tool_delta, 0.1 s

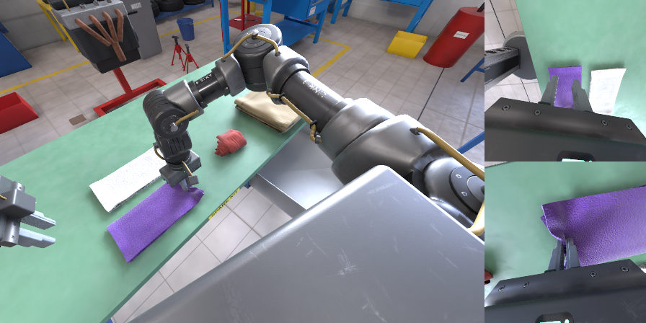R -186 547 298, -7 99 -8, -64 -10 -76, 6. L -376 364 98, 0 100 0, -50 0 87, 28. Base. Head -30 54. Camera 1365, 0 81 59, 100 0 0

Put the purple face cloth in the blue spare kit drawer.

R500503489499500500499 L500501500 B500500500
